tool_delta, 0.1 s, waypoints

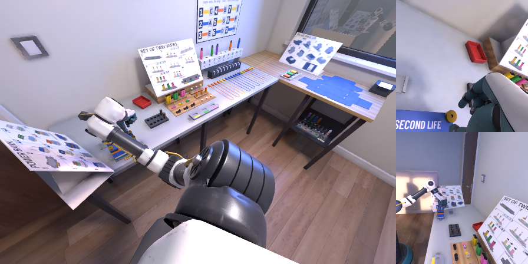R -325 520 483, 0 100 0, -23 0 97, 16, tips 15 25 125, 15 69 125, 6 44 74, -10 40 66, -21 39 60. Base. Head -69 47. Camera 647, 3 74 67, 100 -3 0

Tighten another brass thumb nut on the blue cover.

R498497499500500489499t500500500i500500500m500500500r500500500l500500500 B500500500 E502500
